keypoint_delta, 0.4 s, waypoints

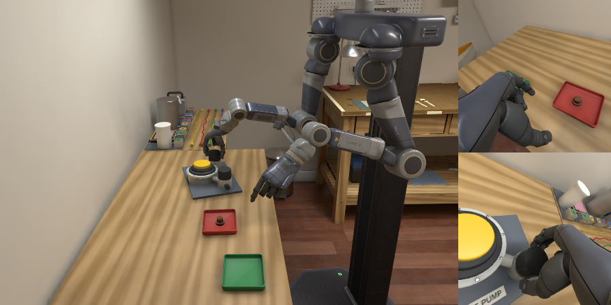R -78 615 1446, 1 100 0, -82 1 57, 57, tips 15 11 124, 23 83 125, 6 84 126, -10 41 61, -21 39 55. L 82 549 986, -38 88 29, 61 0 80, 47, tips 16 -4 124, 16 -89 126, 6 -43 74, -10 -40 65, -21 -39 59. Base. Camera 692, -1 39 92, 100 3 0

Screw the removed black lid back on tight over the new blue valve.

R500500500504501563490499438t499500500i500500500m500499500r500500503l500500503 L500500500t500500500i500501500m499500500r500500500l500500499 B500500500
